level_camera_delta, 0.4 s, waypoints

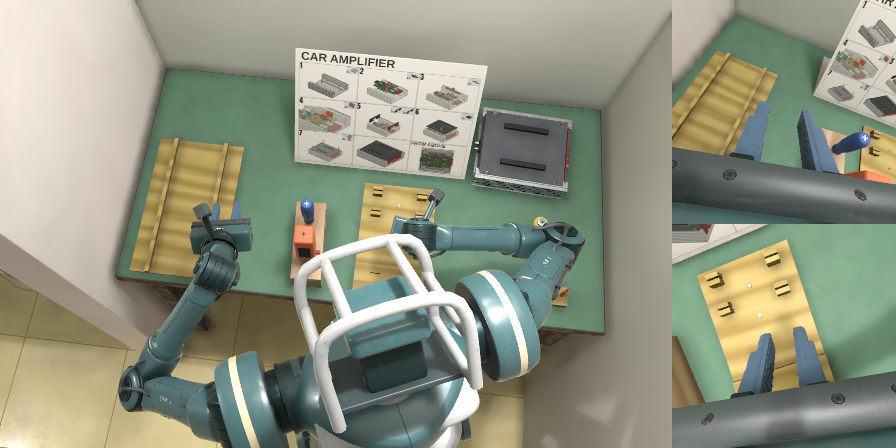R 161 1391 514, 11 91 41, 97 0 -24, 20. L -240 1246 505, -5 58 81, 100 -1 6, 30. Base. Camera 1539, -1 93 35, 100 2 0

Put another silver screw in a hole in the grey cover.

R423587398498517501500 L500500500 B500500500
